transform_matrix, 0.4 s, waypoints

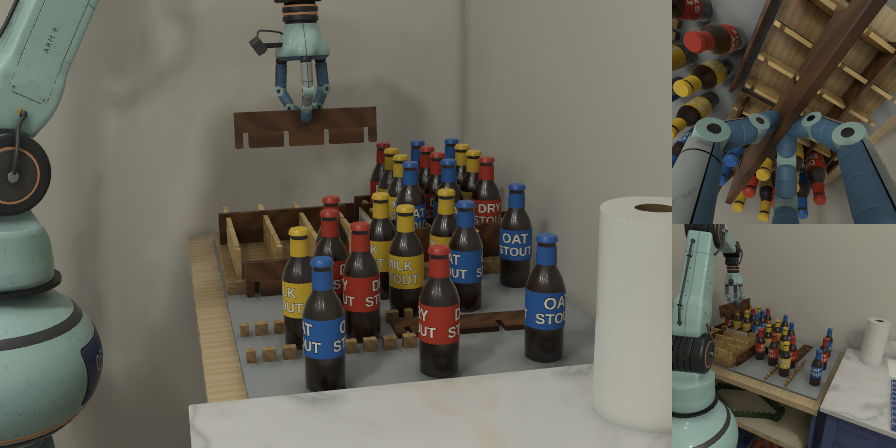R 460 184 293, 0 -8 -100, 1 100 -8, 3, tips 0 -12 145, 5 6 143, -5 6 143. Base. Camera 226 -1387 511, 17 95 -25, 98 -18 -3
matrix: -1.000 0.006 0.002 0.460 0.005 0.997 -0.078 0.184 -0.002 -0.078 -0.997 0.293; gripper: 0.003; thumb: 0.000 -0.012 0.145; index: 0.005 0.006 0.143; middle: -0.005 0.006 0.143
base: 0.000 0.000 0.000

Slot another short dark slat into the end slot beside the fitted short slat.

matrix: -1.000 0.006 0.000 0.444 0.006 1.000 -0.023 0.330 0.000 -0.023 -1.000 0.293; gripper: 0.021; thumb: 0.000 0.012 0.129; index: -0.019 -0.011 0.121; middle: 0.019 -0.011 0.121
